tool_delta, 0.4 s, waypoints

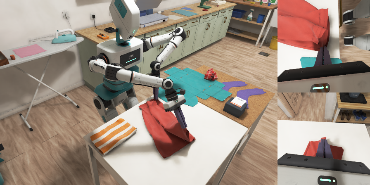R 283 791 778, 42 78 -46, -78 4 -63, 3. L 162 915 1199, 8 98 -19, -71 18 68, 3. Base. Camera 1099, 2 59 81, 100 -3 0

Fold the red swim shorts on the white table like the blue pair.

R483543527500494506503 L500500500500500500497 B500500500
